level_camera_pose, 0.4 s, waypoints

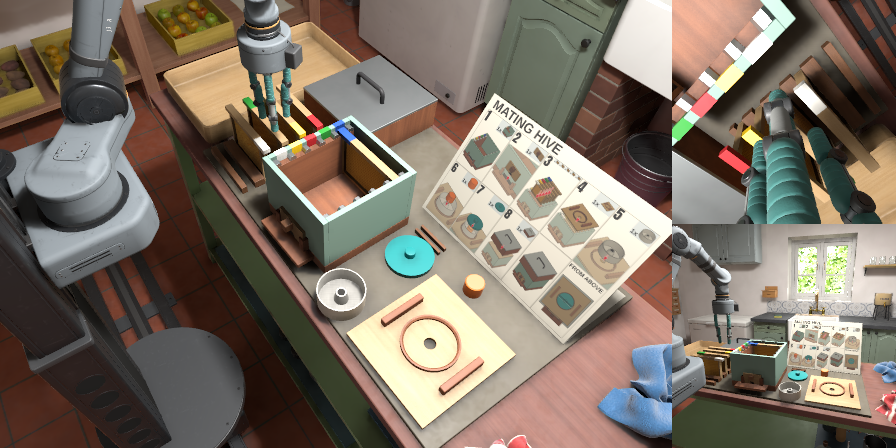R -131 720 873, 1 100 0, -82 1 -57, 43. Camera 942, 0 78 63, 100 0 0
R467680468501600500418501443043

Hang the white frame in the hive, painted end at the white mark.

R454684474500600500418500443043
